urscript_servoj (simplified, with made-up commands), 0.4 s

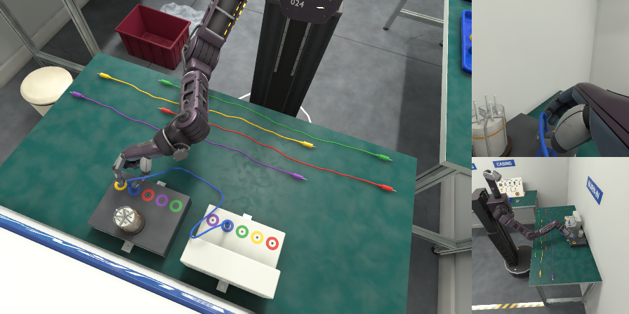R joints 41 20 -25 72 -31 -74 114, 675 -321 101, 72 -17 -68, 5 -95 29, 16, tips 13 25 104, 20 53 105, 5 54 105, -8 34 53, -18 34 48. Torso joints 640. Base. Camera 848 -58 713, -44 -5 -90, -23 97 6
servoj([0.7118, 0.3547, -0.4338, 1.2628, -0.5343, -1.2861, 1.9859])
rq_move(206)
set_thumb([0.013, 0.025, 0.104])
set_index([0.020, 0.053, 0.105])
set_middle([0.005, 0.054, 0.105])
set_ring([-0.008, 0.034, 0.053])
set_little([-0.018, 0.034, 0.048])
set_torso([0.640])
set_base([0.000, 0.000, 0.0000])

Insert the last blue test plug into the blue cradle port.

servoj([0.7103, 0.3531, -0.4340, 1.2576, -0.5373, -1.2813, 1.9913])
rq_move(233)
set_thumb([0.013, 0.029, 0.104])
set_index([0.020, 0.049, 0.105])
set_middle([0.005, 0.049, 0.105])
set_ring([-0.008, 0.034, 0.056])
set_little([-0.017, 0.033, 0.050])
